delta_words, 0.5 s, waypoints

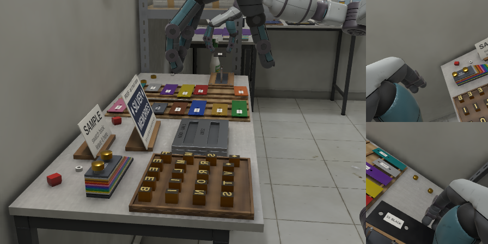R 149 280 1680, -3 100 0, -99 -3 12, 45, tips 21 22 153, 30 87 155, 6 88 154. L 62 124 644, 0 100 0, 100 0 5, 119, tips 22 14 152, 30 -130 154, 6 -130 154. Base. Camera 415, 0 34 94, 100 0 0

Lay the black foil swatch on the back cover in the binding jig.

R right 8 down 38 near 3 cw 1 tipleft 1 close 15t502505499i500497499m500500500 L right 0 tipaway 0 B500500500
